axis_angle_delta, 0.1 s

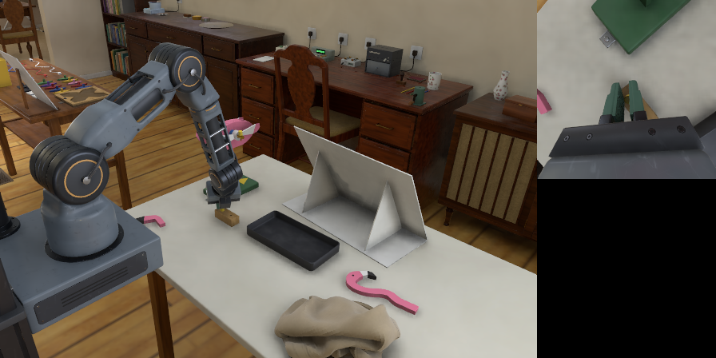R 523 111 834, 30 50 -82, 85 -52 -1, 12. Base. Camera -228 -827 1556, 63 62 -47, 70 -71 1

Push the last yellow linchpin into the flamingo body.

position: 0.0 0.0 0.6; gripper: 0.0
base: 0.0 0.0 0.0
